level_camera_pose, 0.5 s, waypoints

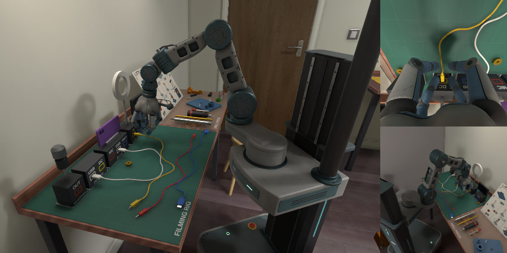R -196 480 918, -17 98 4, -84 -12 -53, 35, tips 0 -27 158, 27 0 157, 0 27 157, -27 0 157. Base. Camera 1361, 0 46 89, 100 0 0
R451620479483598504416488447035t500500500i500500500m500500500r500500500 B500500500

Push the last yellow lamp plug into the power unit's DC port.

R455614439488599497450491414036t500499500i501500500
